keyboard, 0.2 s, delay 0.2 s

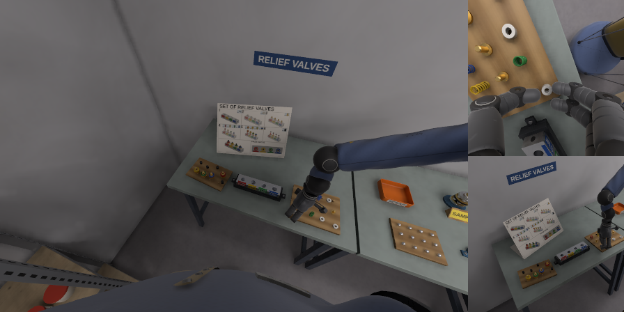R 292 793 321, 0 100 1, -75 0 -66, 17, tips 0 -21 159, 15 19 160, -15 19 160. Base. Camera 830, 0 77 64, 100 0 0

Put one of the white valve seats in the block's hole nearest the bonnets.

> f4
